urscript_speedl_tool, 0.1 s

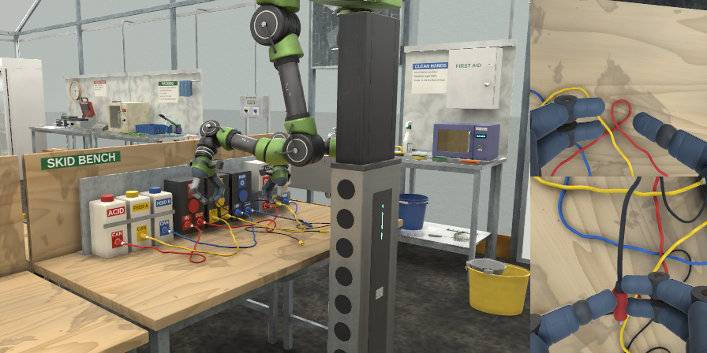R 17 407 1886, -32 95 3, -43 -18 89, 4, tips 0 -10 127, 12 10 130, -12 12 130. L -178 343 1596, 19 97 -17, -66 0 -75, 24, tips 0 21 130, 12 -20 130, -12 -20 130. Base. Camera 546, 0 16 99, 100 0 0

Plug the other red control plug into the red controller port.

speedl(in_tool([-0.115, 0.061, -0.017, -0.16, 0.11, -1.18]), a=5) # right
rq_move(255) # right
set_thumb([0.000, 0.000, 0.000]) # right
set_index([0.000, 0.000, 0.000]) # right
set_middle([0.000, 0.000, 0.000]) # right
speedl(in_tool([0.000, 0.000, 0.000, 0.00, 0.00, 0.00]), a=5) # left
rq_move(207) # left
set_thumb([0.000, 0.000, 0.000]) # left
set_index([0.000, 0.000, 0.000]) # left
set_middle([0.000, 0.000, 0.000]) # left
set_base([0.000, 0.000, 0.00])
